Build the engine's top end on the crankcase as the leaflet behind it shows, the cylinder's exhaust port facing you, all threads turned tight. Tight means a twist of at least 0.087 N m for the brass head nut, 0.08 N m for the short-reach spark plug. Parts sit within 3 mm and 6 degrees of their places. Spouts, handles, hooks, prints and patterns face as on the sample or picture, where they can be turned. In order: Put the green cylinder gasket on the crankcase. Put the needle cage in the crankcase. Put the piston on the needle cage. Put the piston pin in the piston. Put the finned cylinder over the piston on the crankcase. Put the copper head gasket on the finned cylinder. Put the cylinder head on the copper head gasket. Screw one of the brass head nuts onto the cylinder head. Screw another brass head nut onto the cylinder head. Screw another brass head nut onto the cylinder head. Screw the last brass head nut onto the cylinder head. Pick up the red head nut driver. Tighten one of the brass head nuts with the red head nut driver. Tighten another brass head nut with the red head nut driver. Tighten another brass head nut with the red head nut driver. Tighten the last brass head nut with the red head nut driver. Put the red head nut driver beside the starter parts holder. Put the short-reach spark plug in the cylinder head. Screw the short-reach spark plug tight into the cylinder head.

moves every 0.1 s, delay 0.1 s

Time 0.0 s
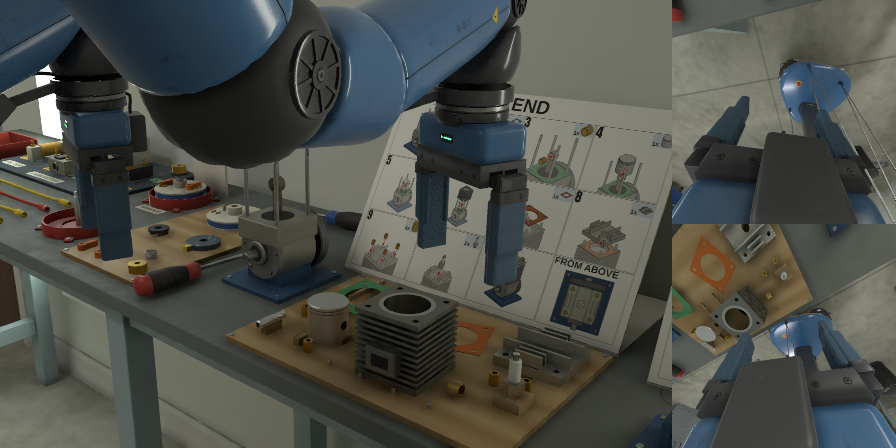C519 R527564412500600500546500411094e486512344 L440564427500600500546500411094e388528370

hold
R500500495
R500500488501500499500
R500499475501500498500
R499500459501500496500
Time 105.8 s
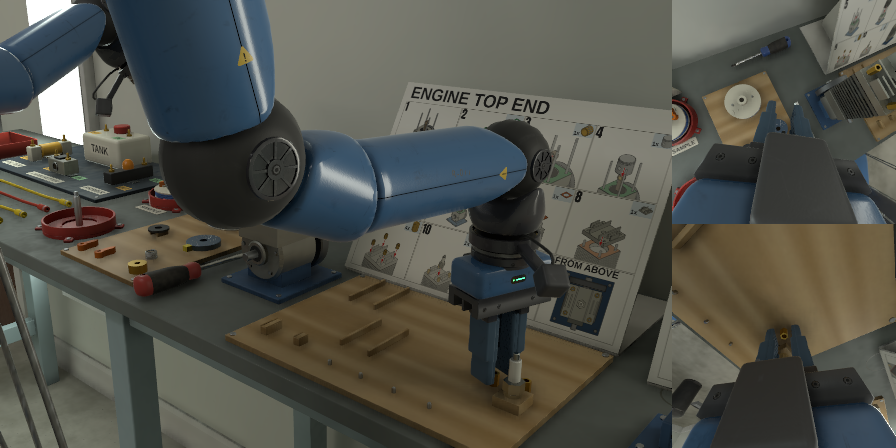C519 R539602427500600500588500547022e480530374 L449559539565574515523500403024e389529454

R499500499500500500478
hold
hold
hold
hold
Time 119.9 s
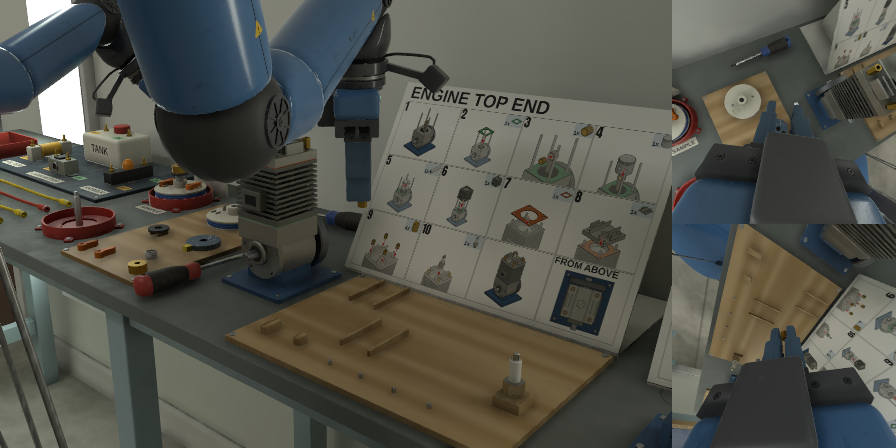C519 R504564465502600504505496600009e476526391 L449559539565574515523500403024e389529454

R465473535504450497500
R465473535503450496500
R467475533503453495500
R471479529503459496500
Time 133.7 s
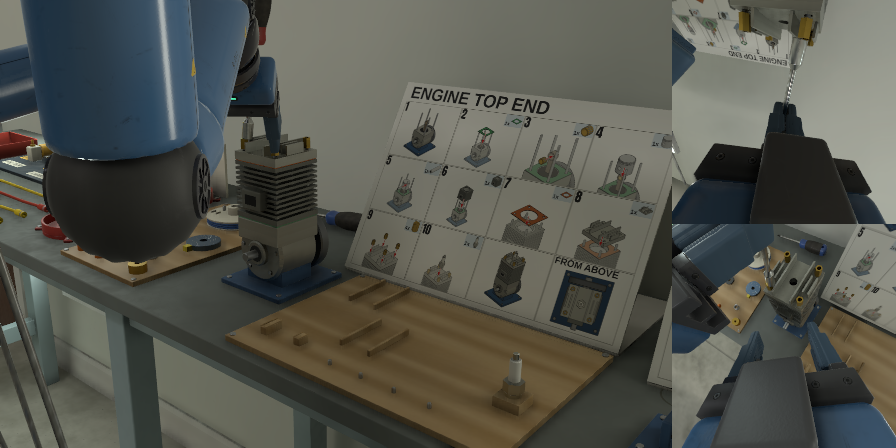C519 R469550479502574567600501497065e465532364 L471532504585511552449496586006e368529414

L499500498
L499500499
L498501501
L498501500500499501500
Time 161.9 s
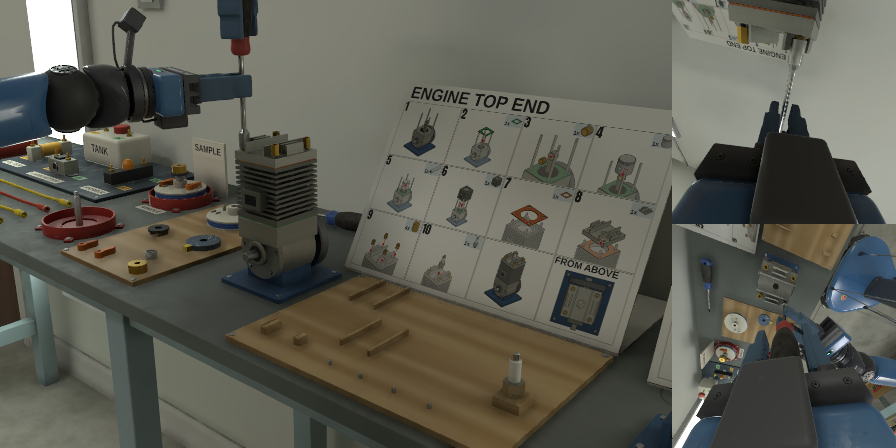C519 R466520503501600500490500400048e455466423 L467535503585500552448500585016e366532412

R500500500500444500500
R500500500500444500500
R500499500500444500500
R499499499500443500500
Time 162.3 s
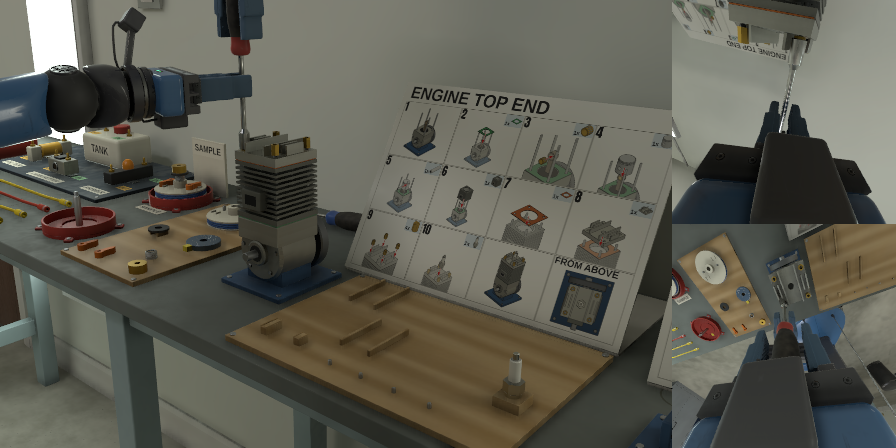C519 R466520503501600500569500428048e455467423 L467535503585500552448500585016e366532412

R499499500500443500500
R500500500500443500500
R500500500500444500500
R500500499500444500500
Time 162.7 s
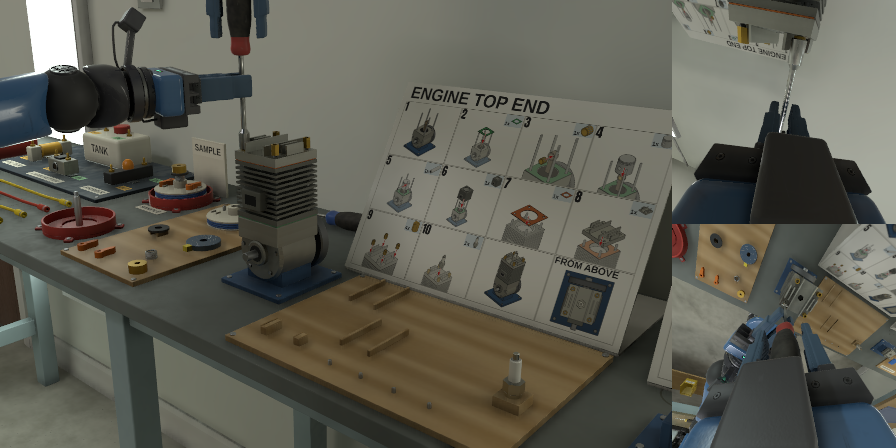C519 R466520503500600501600500506048e455467423 L467535503585500552448500585016e366532412

R500499500500444500500
R500499500500443499500
R500499500500443499500
R499500499500444500500
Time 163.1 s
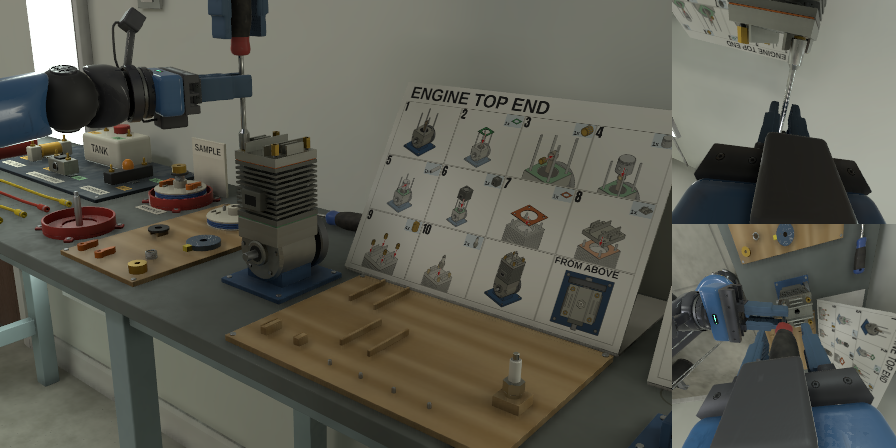C519 R466520503500600501560500580048e455466423 L467535503585500552448500585016e366532412

R500500500500444500500
R500500499500444500500
R500499500500443500500
R500500500500443500500
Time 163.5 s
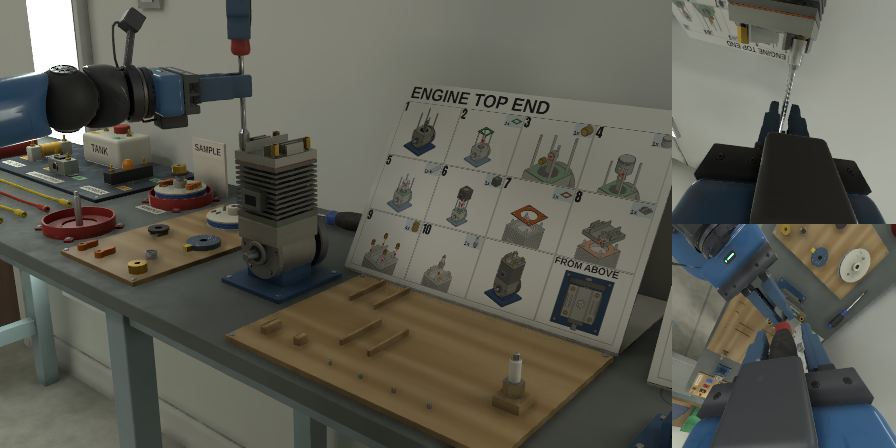C519 R466520502500600500479500598048e455466423 L467535503585500552448500585016e366532412

R500500500500447500460
R500500499500467500460
R500499500500489500460
hold
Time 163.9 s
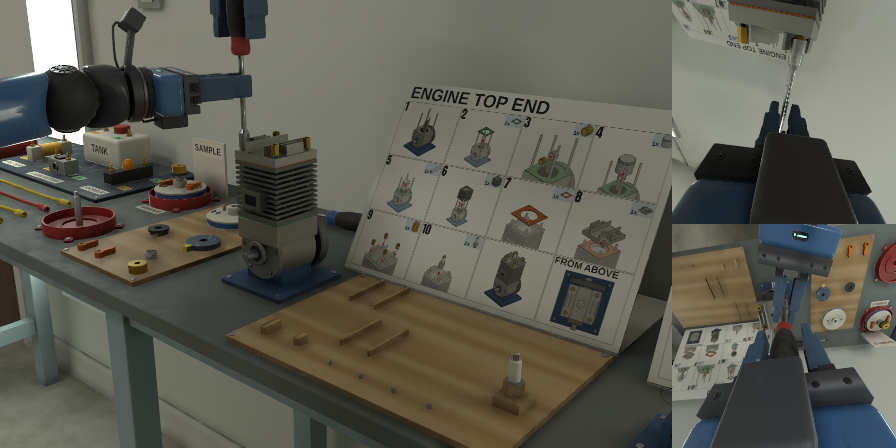C519 R466520502500600500420500560048e455466423 L467535503585500552448500585016e366532412

hold
R500500499500500500466
R500500499500504500500
R500500500500524500500
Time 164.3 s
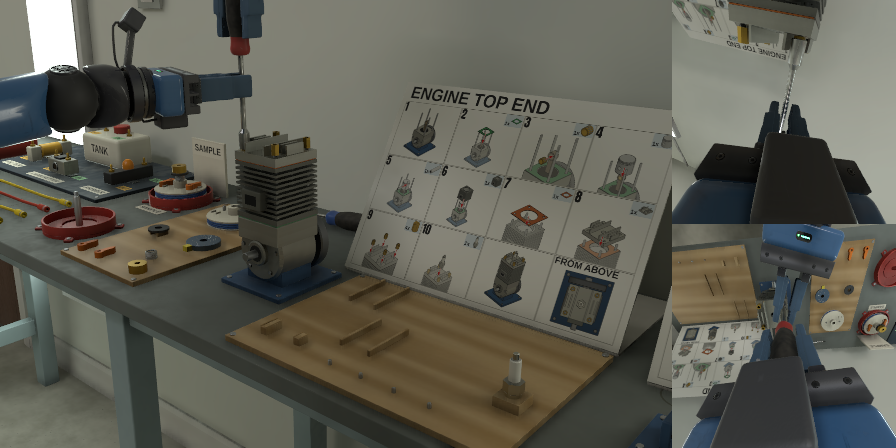C519 R466520502500600500419500558034e455465423 L467535503585500552448500585016e366532412

R500500500500546500500
R499500500500555500500
R499500499500556500500
R499500499500556500500
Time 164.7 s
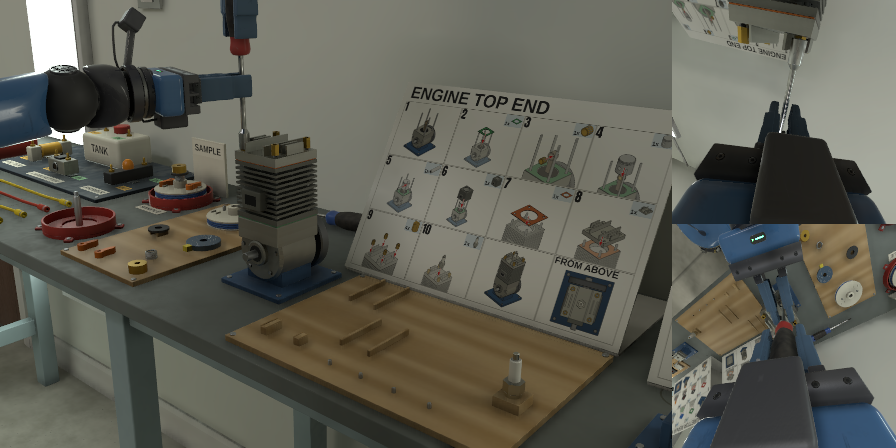C519 R466520502500600500464500593033e455466423 L467535503585500552448500585016e366532412

R499500500500556500500
R499500500500557500500
R499500500500557501500
R500500500500556501500
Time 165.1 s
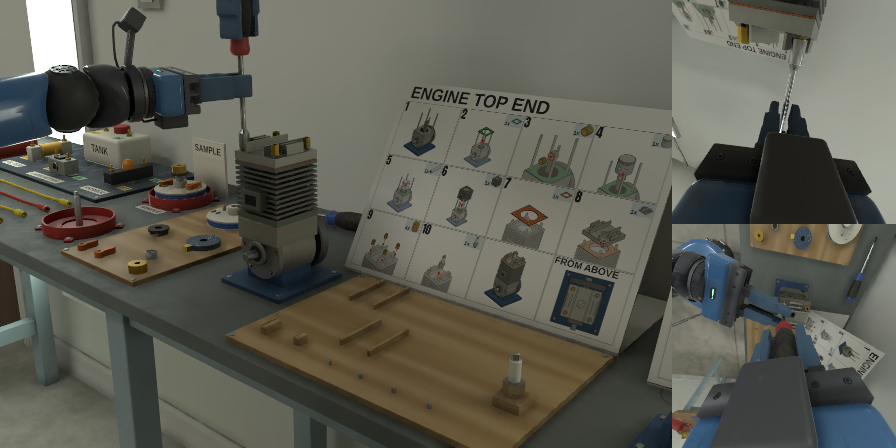C519 R466520502500600500547499588033e455467423 L467535503585500552448500585016e366532412

R500500500500556501500
R499500500500557501500
R499500500500557501500
R499500500500556501500
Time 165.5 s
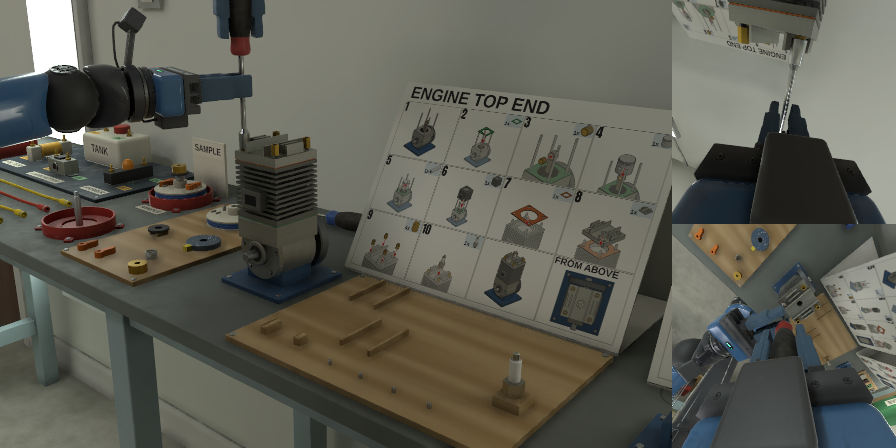C519 R466520502501600500598499521033e455466423 L467535503585500552448500585016e366532412

R499500500501556501500
R499500500501557500500
R499500500501557501500
R500500501501557501500
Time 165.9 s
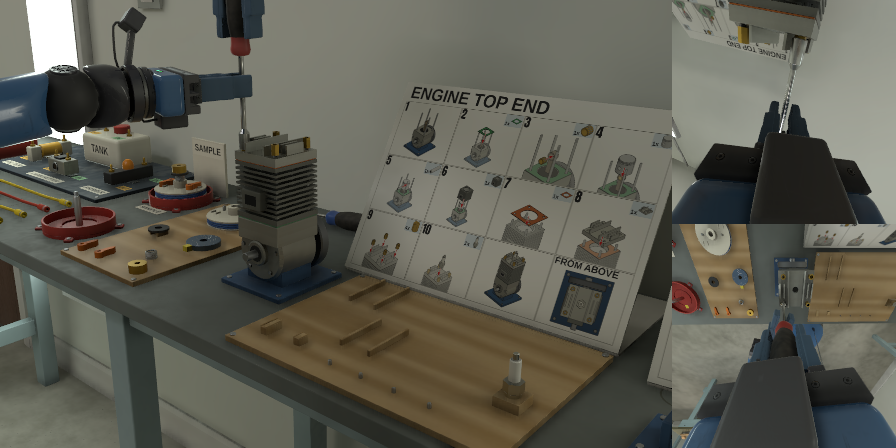C519 R466520502501600500580499439033e455466423 L467535503585500552448499585016e366532412

R500500501500556501500
R499500501501556500500
R499500500501557500500
R500500501501557500500
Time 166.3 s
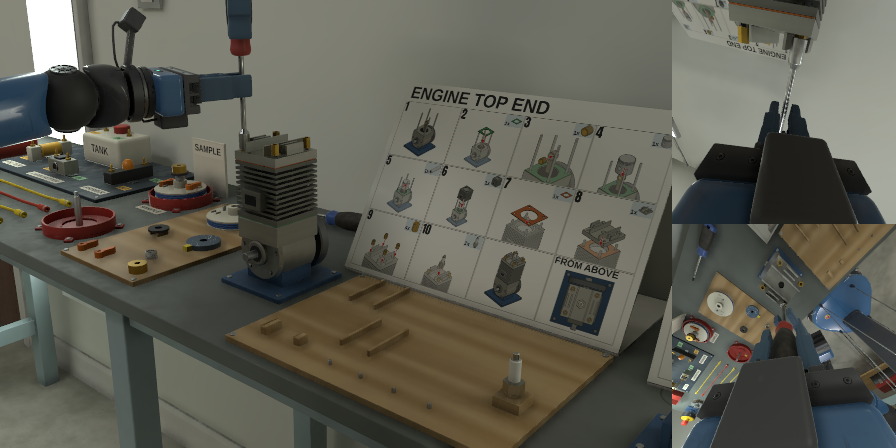C519 R466520502501600499506499400033e455466423 L467535503585500552448500585016e366532412

R500500501501556500500
R500500500501557500500
R500500500501558500500
R500500501500557500500
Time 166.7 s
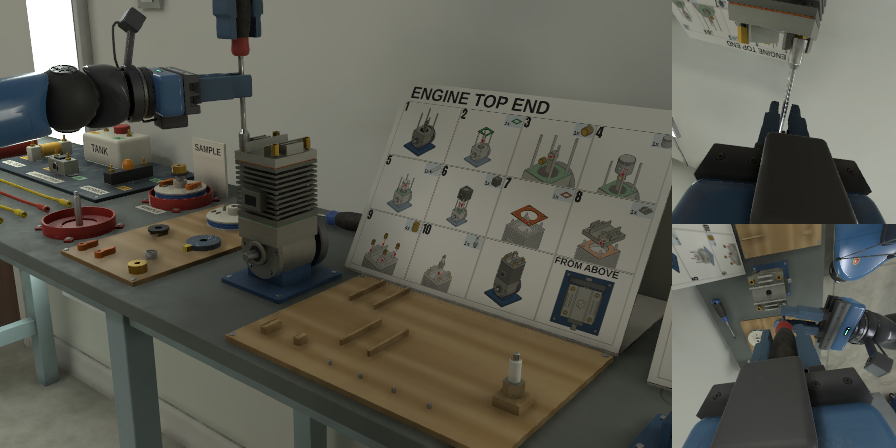C519 R466520502500600499428500430033e455465423 L467535503585500552448500585016e366532412

R500501500500554500500
R500501500501535500500
hold
R499501500500504500500
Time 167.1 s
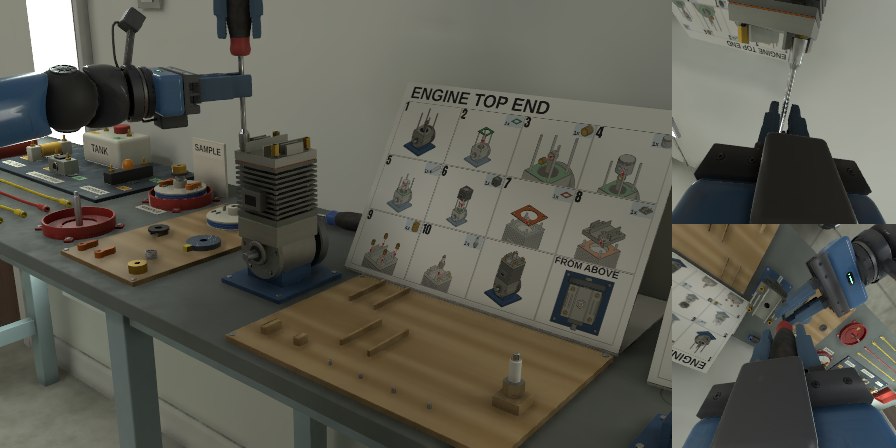C519 R466520502500600500400500492033e455465423 L467535503585500552448500585016e366532412

hold
hold
R500500500500503500532 L500500500500500500484
hold
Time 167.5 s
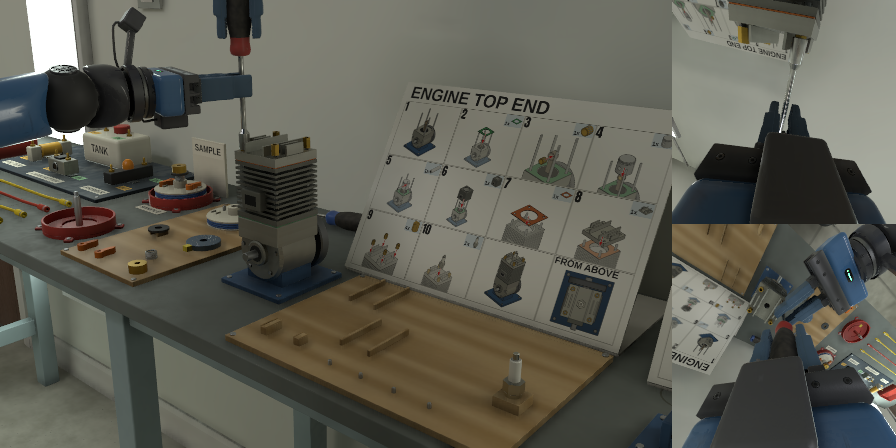C519 R466520502500600500400500494033e455465423 L467535503585500552448499585016e366532412

hold
hold
hold
hold
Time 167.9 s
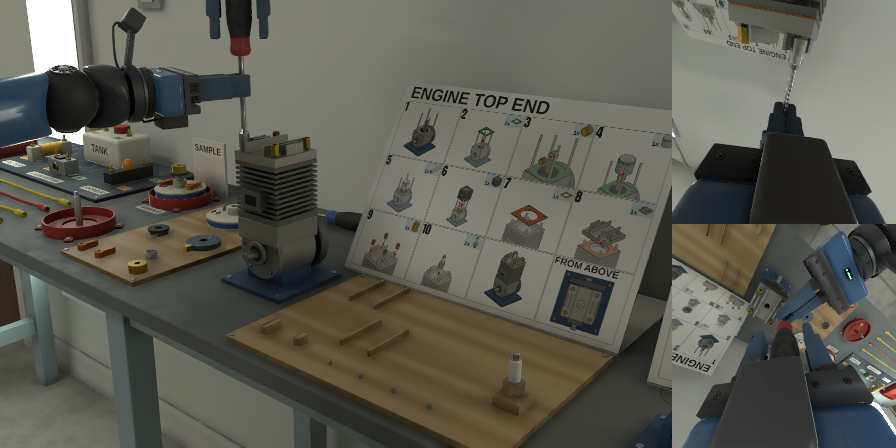C519 R466520502500600500400500496059e455466423 L467536503585500552448500585006e366532412

hold
hold
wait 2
R501488499501485499500 L500493500
R503477497503473499500 L500487499500502500500
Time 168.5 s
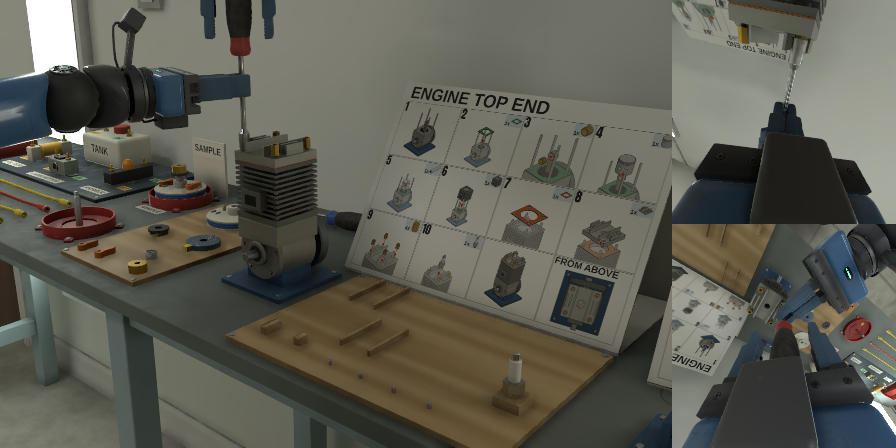C519 R466520502500600500400500493065e455466423 L467536503585500552448500585006e366532412

R506479494505480499500 L503482496501508500500
R509486490507493498500 L508483491502516500500
R513493486508499498500 L516486484503528501500
R518499483508500498500 L519497479503537504500
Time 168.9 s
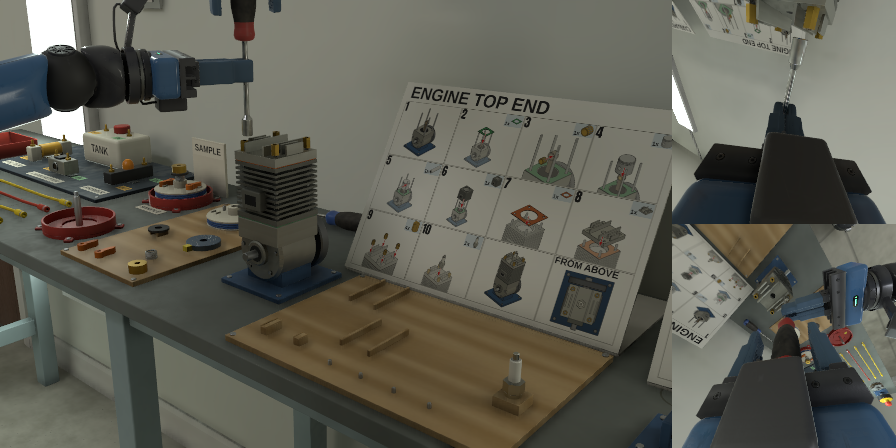C519 R469512500502600509405504470065e456475420 L470530501593501536464498593006e367532414

R521502482507500498500 L520501478503542505500
R521502482506501498500 L521503478502544506500
R519502483 L516502482501538505500
R515502486498500500500 L509500488500526504500
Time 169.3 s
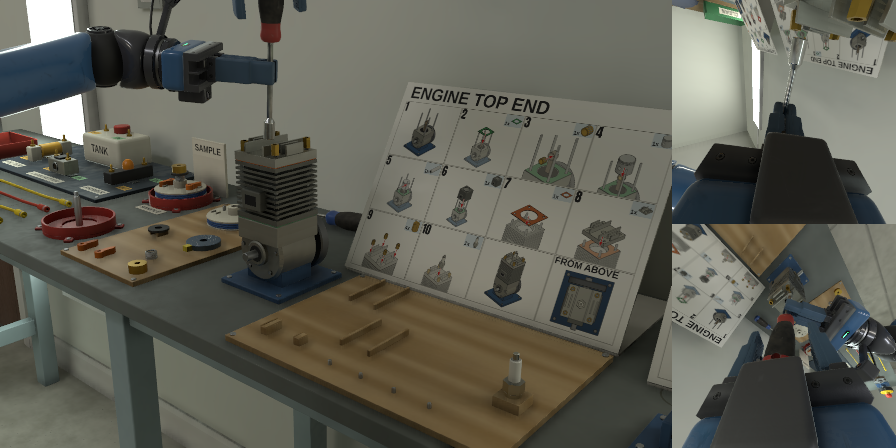C519 R477512492504598519405510471065e459490411 L478530492598507482518494598006e378526434

R509500489 L504500492500514503500
R502498494498500500500 L501499495
L499499498501501500500
L499499499
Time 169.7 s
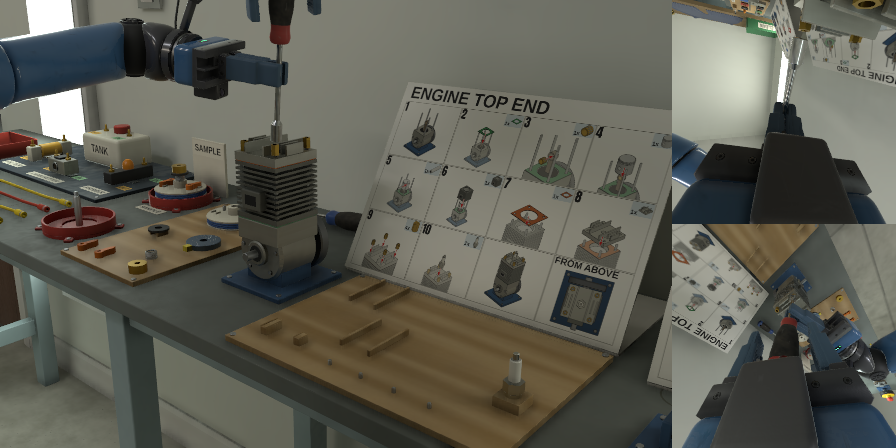C519 R481513488504599517405509471065e462492410 L481530489590511458543495590006e385519445

hold
R502503505497486499500 L502500503497498501500
R504506511493463497500 L504499506494495502500
R505504512492450496500 L504499508493494502500
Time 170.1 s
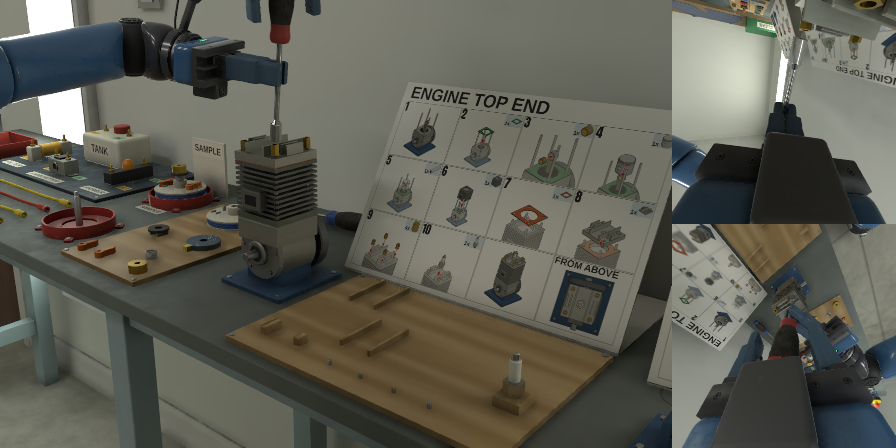C519 R482514490503599514411509455065e462490411 L481530489591511460541497591006e385519445

R504501509495446495500 L503500507494494502500
R502501505496445496500 L502501505496496502500
R501503502495445497500 L501503501
R501503500495446498500 L501503500
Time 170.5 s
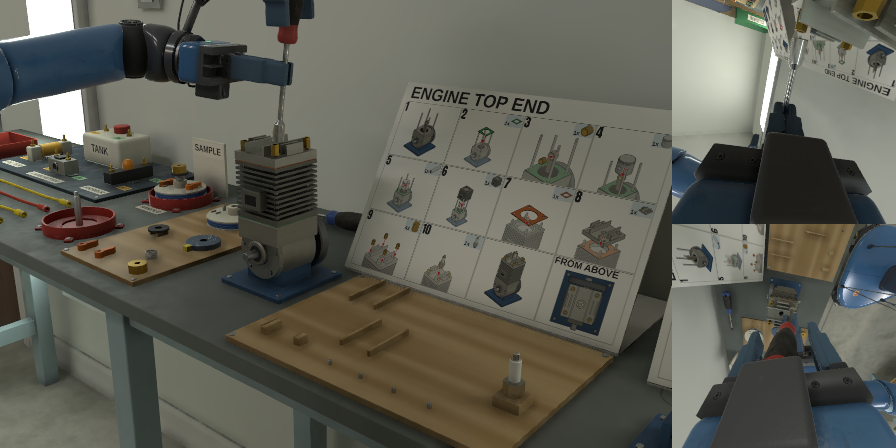C519 R483515493502600506474506404065e463482416 L482531492593511465534506594006e385520445

R500503499496446499500 L501503500
R500503499497445500500 L500502500
R499501500498445500500 L499501500
R499499500499445500500 L498501499
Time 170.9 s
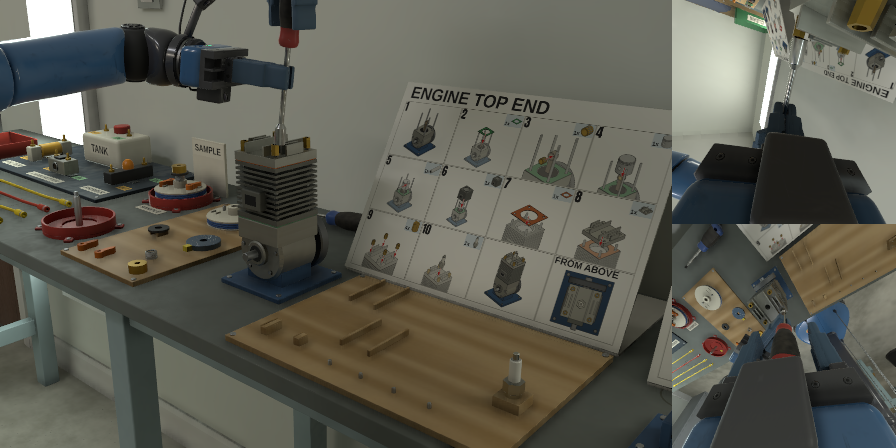C519 R484516493500600501554501416065e464477417 L483532492593510465534506594006e385519445

R499500499499445500500 L498501498
R499500499500445500500
R498500500500445500500 L498501500
R498500500500446499500
